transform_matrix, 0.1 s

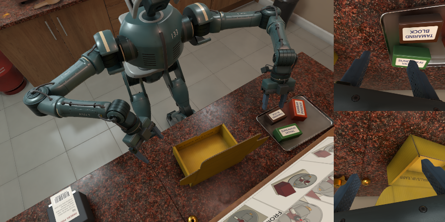R 469 -197 139, 40 31 -86, -60 80 0, 99. L 504 337 126, 38 -12 -92, 32 95 1, 60. Base. Camera 778 -242 849, -52 19 -84, 41 91 -5
right matrix: -0.692 -0.599 0.403 0.469 -0.516 0.800 0.306 -0.197 -0.506 0.004 -0.863 0.139; gripper: 0.099
left matrix: -0.869 0.319 0.379 0.504 0.296 0.948 -0.121 0.337 -0.398 0.007 -0.917 0.126; gripper: 0.060
base: 0.000 0.000 0.000

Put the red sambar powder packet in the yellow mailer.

right matrix: -0.606 -0.717 0.344 0.455 -0.620 0.697 0.360 -0.217 -0.498 0.005 -0.867 0.152; gripper: 0.110
left matrix: -0.854 0.397 0.337 0.506 0.375 0.918 -0.131 0.392 -0.361 0.015 -0.932 0.122; gripper: 0.063
